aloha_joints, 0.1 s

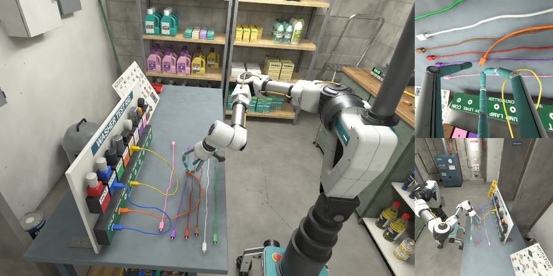R joints 85 41 -106 128 43 -93 37, 569 -151 54, 45 -24 -86, 54 84 5, 21, tips 0 -40 199, 5 3 198, -4 0 198. Torso joints 299. Base. Camera 395 642 783, 10 -81 -57, -99 -16 6
[1.477, 0.711, -1.852, 2.234, 0.749, -1.627, 0.638, 0.12, 0.000, -0.040, 0.199, 0.005, 0.003, 0.198, -0.004, 0.000, 0.198, 0.299, 0.000, 0.000, 0.000]

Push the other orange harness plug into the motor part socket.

[1.475, 0.709, -1.853, 2.231, 0.746, -1.625, 0.637, 0.11, 0.000, -0.038, 0.200, 0.005, 0.003, 0.199, -0.004, 0.003, 0.200, 0.299, 0.000, 0.000, 0.000]
